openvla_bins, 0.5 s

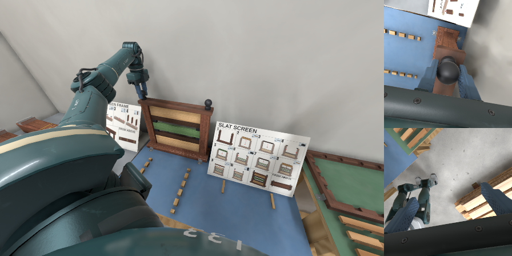R 543 170 -49, 0 79 61, 75 41 -53, 110. L -265 -180 694, 0 79 62, 30 -59 75, 34. Base. Head 42 38. Camera 649, 0 -79 -61

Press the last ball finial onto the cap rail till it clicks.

128 128 128 128 128 128 255 128 133 132 128 128 128 0 128 128 128 128 128
